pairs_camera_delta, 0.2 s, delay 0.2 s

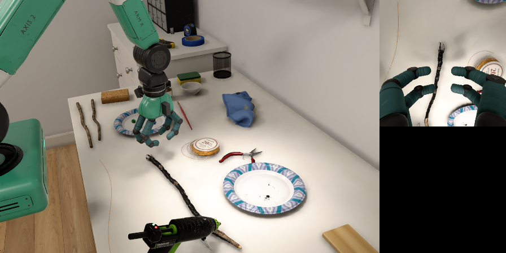R -86 40 1045, 3 86 52, 74 -37 56, 35, tips 18 -28 133, 18 23 129, -18 23 129, -18 -23 129. Camera 627, -6 -87 -49

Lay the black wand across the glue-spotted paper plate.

position x=-13 y=+11 z=+10 rotation rx=+0.6 ry=+7.1 rz=+4.3 grip=-1 thumb thumb_x=+0 thumb_y=+3 thumb_z=-2 index index_x=+0 index_y=+2 index_z=+1 middle middle_x=+0 middle_y=+2 middle_z=+1 ring ring_x=+0 ring_y=-2 ring_z=+1
